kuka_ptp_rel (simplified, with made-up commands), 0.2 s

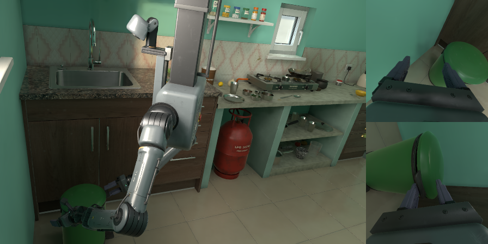R joints -15 17 -36 76 5 13 98, 368 -74 381, 78 49 -39, 33 21 92, 45. L joints -5 49 -43 95 6 -9 -134, 448 260 463, 75 -34 -57, -38 -92 6, 83. Torso joints 183. Base. Camera -170 1155 1481, 11 -90 -41, -97 -18 13

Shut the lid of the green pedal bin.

R: PTP_REL {A1 0.33, A2 -0.33, A3 -0.02, A4 -1.12, A5 -0.06, A6 0.68, A7 -0.05}
R: GRIP(45.0)
